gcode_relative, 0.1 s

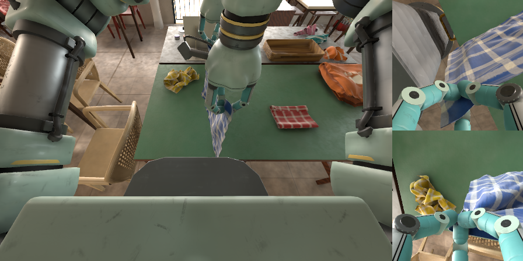R 633 -60 1150, 27 0 -96, -83 50 -24, 0, tips 0 -8 143, 6 5 141, -4 7 141. L 305 -61 1150, 1 0 -100, 100 9 1, 0, tips 0 7 142, 0 -3 140, -10 2 143. Base. Head 0 58. Camera 96 -1 1389, 53 0 -85, 0 -100 0

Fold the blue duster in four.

T1 G91 G1 X0.0 Y0.0 Z0.0 A0.0 B0.0 C0.0 S23.9
T2 G91 G1 X0.0 Y0.0 Z0.0 A0.0 B0.0 C0.0 S25.5
